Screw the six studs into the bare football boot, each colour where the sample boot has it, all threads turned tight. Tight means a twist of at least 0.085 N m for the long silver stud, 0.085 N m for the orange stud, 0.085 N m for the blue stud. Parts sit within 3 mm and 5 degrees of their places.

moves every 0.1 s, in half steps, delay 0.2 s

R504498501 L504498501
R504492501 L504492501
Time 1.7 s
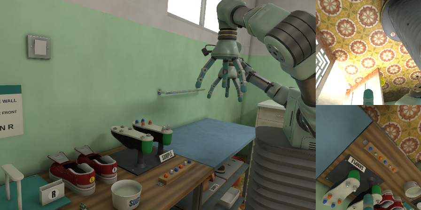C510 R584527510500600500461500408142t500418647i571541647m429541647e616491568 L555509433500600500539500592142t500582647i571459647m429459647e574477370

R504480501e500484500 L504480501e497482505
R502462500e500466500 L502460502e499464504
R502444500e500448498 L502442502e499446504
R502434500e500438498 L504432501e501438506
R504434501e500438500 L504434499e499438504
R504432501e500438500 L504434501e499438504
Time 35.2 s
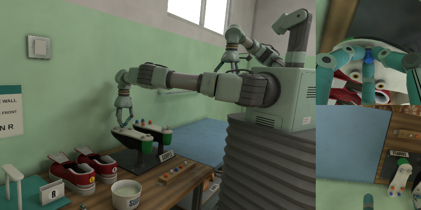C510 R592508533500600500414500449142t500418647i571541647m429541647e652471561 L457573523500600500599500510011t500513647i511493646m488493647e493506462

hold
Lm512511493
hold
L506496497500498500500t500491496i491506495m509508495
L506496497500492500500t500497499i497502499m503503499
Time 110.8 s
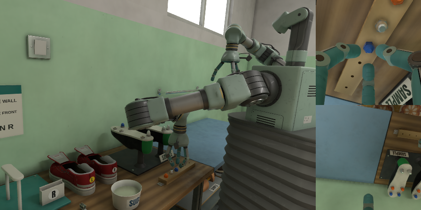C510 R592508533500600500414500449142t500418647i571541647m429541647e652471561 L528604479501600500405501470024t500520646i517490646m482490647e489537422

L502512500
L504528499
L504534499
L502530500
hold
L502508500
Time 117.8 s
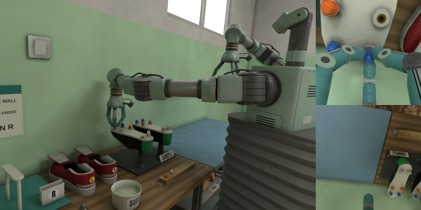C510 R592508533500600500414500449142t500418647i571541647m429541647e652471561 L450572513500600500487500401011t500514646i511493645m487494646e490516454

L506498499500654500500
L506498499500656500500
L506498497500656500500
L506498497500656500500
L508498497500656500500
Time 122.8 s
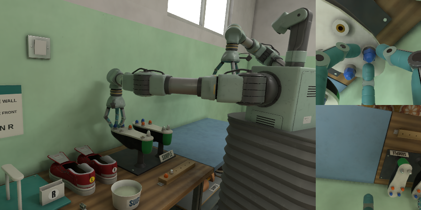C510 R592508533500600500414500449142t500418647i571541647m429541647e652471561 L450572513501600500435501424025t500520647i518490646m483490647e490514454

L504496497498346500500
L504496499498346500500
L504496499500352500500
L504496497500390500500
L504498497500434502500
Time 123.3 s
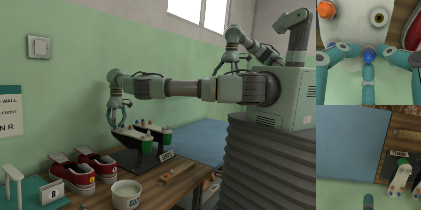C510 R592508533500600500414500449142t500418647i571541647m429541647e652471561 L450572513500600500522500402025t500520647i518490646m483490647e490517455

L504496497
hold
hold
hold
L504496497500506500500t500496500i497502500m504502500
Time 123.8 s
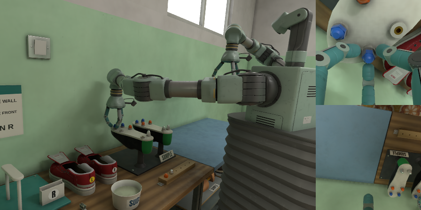C510 R592508533500600500414500449142t500418647i571541647m429541647e652471561 L450572513500600500557500418025t500520647i518490646m483490647e490517454

L504496497500514500500t500495500i496502500
L504496497500528500500t500495500m504502500
L504496499500546500500t500495500i496502500m504503500
L506496499500582500500t500495500i496502500m504503500
L506496499500616500500t500497500i496502500m501500500
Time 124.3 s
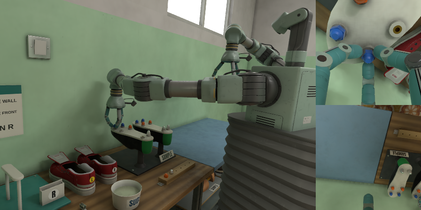C510 R592508533500600500414500449142t500418647i571541647m429541647e652471561 L450572513500600500550500413017t500516647i515491646m486492647e490517454

L506496499500642500500t500500499i496503500
L506498499500654500500t500495498i496503498m507503497
L506498499500658500500t500492496i493505495m512506494
L506496499500660500500t500488495i490507493m516508492
L506496499500660500500t500488494
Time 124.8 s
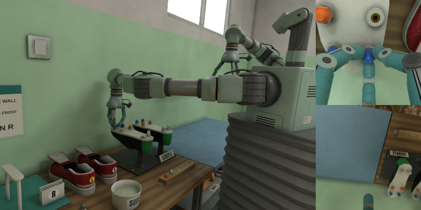C510 R592508533500600500414500449142t500418647i571541647m429541647e652471561 L450572513500600500472500404013t500514647i512493647m486493647e490515454

L506496499500662500500
L506496499500662500500
L508496499500662500500t500489495
L508496499500660498500
L508496497500660498500
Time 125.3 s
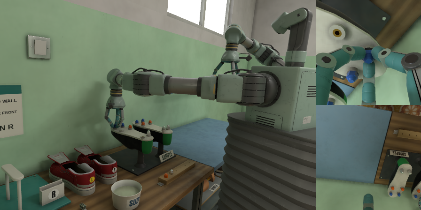C510 R592508533500600500414500449142t500418647i571541647m429541647e653471561 L450573513500600500402500478011t500514647i511493646m487494647e490512454

L508496497500660498500
L508496497500662500500
L508496497500662500500
L506496497500662500500i489505494m512508493e504500510
L506496497500660500500
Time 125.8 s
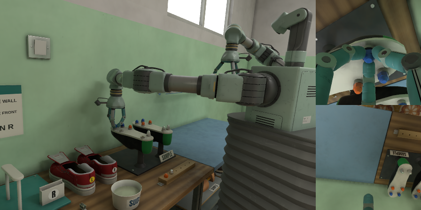C510 R592508533500600500414500449142t500418647i571541647m429541647e653471561 L450573513500600500434500575011t500514647i512494646m488494647e490509454

L506496497500660500500
L506496497500660500500
L506496497500662500500
L506496497500662500500
L506496497500662500500
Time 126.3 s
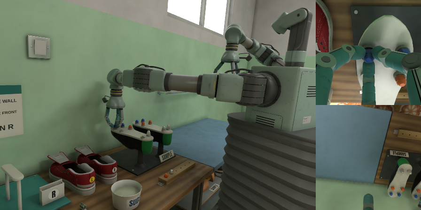C510 R592508533500600500414500449142t500418647i571541647m429541647e653471561 L450573513500600500535500594011t500514647i512494646m488494647e490508454

L506496497500660500500
L506496497500652500500
L504496497500614500500
Lm511509493
hold
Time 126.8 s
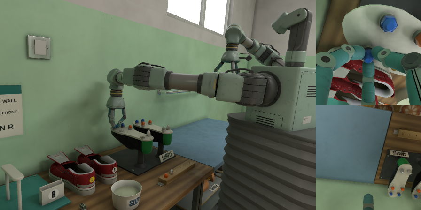C510 R592508533500600500414500449142t500418647i571541647m429541647e653471561 L450573513500600500599500517011t500513647i512493646m488493647e490507454

hold
hold
Lt500490495i490505495m509509494
Lt500494497i494503497m506506496
L506496497500492500500t500498499i498501499m502502499
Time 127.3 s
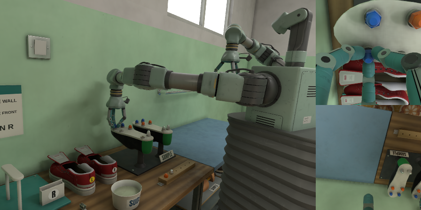C510 R592508533500600500414500449142t500418647i571541647m429541647e652471561 L450573513500600500600500496011t500513647i512493646m488494647e490507454

L506496497500478500500t500501500i501500500m500499500
L506496497500440500500t500502500i502499500m498499500
L506496497498400500500t500503500i502498500m497499500
L506496497498368500500t500504500i503498500m496499500
L504496497498352500500t500505500i505496500m496498500
L504496497500344502500
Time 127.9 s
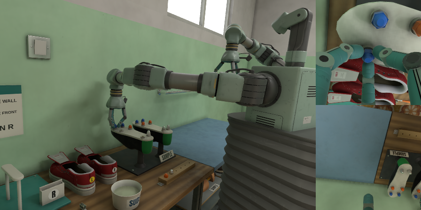C510 R592508533500600500414500449142t500418647i571541647m429541647e652471561 L450573513500600500595500530018t500516647i515492647m485492647e490507454

L504496499500342502500i502498500
L506496499500342502500i499500500
L506496499500342500500
L506496499500342500500i499501500
L504496497500342500500e502518510
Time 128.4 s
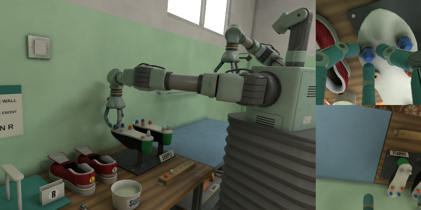C510 R592508533500600500414500449142t500418647i571541647m429541647e652471561 L450573513500600500524500597026t500521647i519489647m482490647e490508454

L506496499500342500500
L504498497500342500500
L504496499500342500500
L504496497500342500500
L504496499500342500500
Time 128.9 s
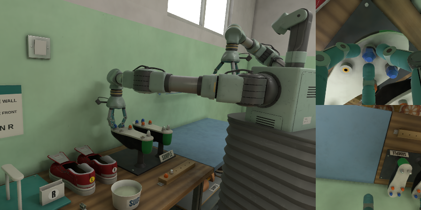C510 R592508533500600500414500449142t500418647i571541647m429541647e653471561 L450573513501600500420500561025t500521647i518490647m482490647e490511454

L506496499498342500500
L506496499498342500500
L504496499498342500500
L504496499500342500500
L504496499500342500500
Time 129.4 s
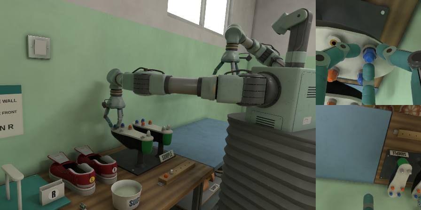C510 R592508533500600500414500449142t500418647i571541647m429541647e652471561 L450573513501600500404500471025t500521647i518490647m482490647e490513454

L504496499500342502500
L504498497500342500500
L504498497500342500500e506522511
L504496497500342500500
L504496497500342500500
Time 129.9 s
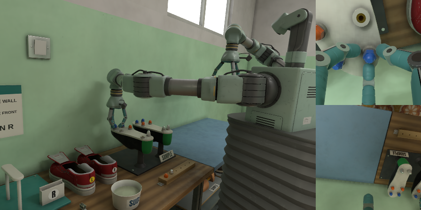C510 R592508533500600500414500449142t500418647i571541647m429541647e652471561 L450573513500600500478500402025t500521647i518490647m482490647e490515454

L504496497500350500500
L504498497500390500500
L504496499500434500500
hold
L504496499
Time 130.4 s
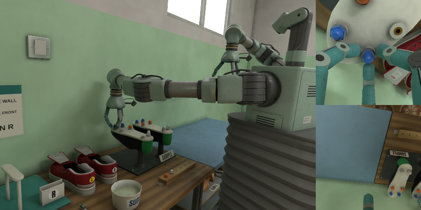C510 R592508533500600500414500449142t500418647i571541647m429541647e652471561 L450573513500600500568500427025t500521647i518490647m482490647e490518454

hold
hold
L504496497500506500500t500494499i496502500m505502499
L502496498500514500500m506503499
L502496498500528500500t500494500i495503500
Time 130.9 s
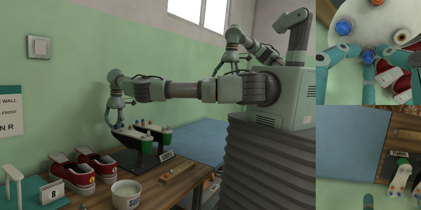C510 R592508533500600500414500449142t500418647i571541647m429541647e652471561 L450573513500600500572500430025t500521647i518490647m482490647e490518454

L504496499500546500500t500495500i495503500m504502500
L506496499500582502500t500498500i495503500m500499500
L506496499500618502500t500501500i495503500m500499500
L504498499500644500500t500496498i496503497m506503497
L504498497500656500500t500492496i493505495m511506494
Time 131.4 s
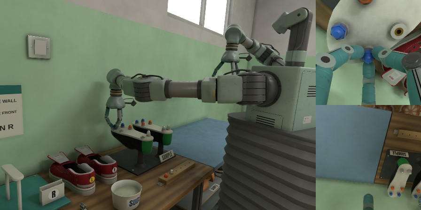C510 R592508533500600500414500449142t500418647i571541647m429541647e652471561 L450573513500600500548500412014t500514647i512492647m486492647e490517454

L504498497500662500500t500490495i492506494m513507493
L506496497500664500500t500490495i491506494
L506496499500664500500t500489495i490507494m513507493
L506496499500664500500
L506494499500664500500
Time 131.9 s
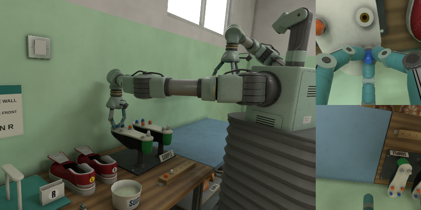C510 R592508533500600500414500449142t500418647i571541647m429541647e652471561 L450573513500600500449500414012t500514646i511493646m487493646e490514454

L506494499502664500500
L506496497502664500500
L506496497500664500500
L506496497500664500500
L508496497500664500500
